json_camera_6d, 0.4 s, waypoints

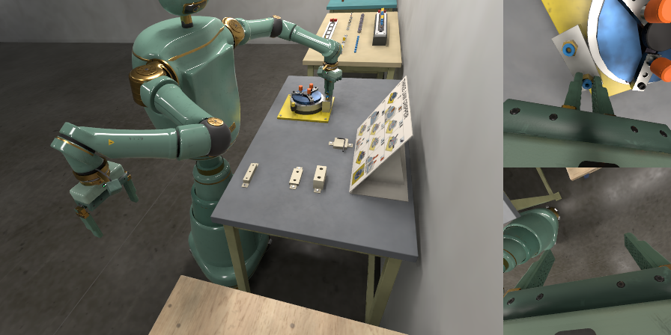R -329 113 756, 10 77 63, -44 60 -67, 110. L 381 -373 1538, 10 77 63, -57 -48 67, 16. Base. Camera 805, -10 -77 -63
{"right": {"position": [-0.329, 0.113, 0.756], "rotation": [0.894, 0.210, -0.395, -0.437, 0.602, -0.669], "gripper": 0.110}, "left": {"position": [0.381, -0.373, 1.538], "rotation": [-0.819, 0.422, -0.388, -0.565, -0.479, 0.672], "gripper": 0.016}, "base": [0.000, 0.000, 0.000]}

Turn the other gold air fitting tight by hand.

{"right": {"position": [-0.329, 0.113, 0.756], "rotation": [0.894, 0.209, -0.395, -0.437, 0.602, -0.669], "gripper": 0.110}, "left": {"position": [0.381, -0.374, 1.538], "rotation": [-0.819, 0.422, -0.389, -0.566, -0.479, 0.672], "gripper": 0.031}, "base": [0.000, 0.000, 0.000]}
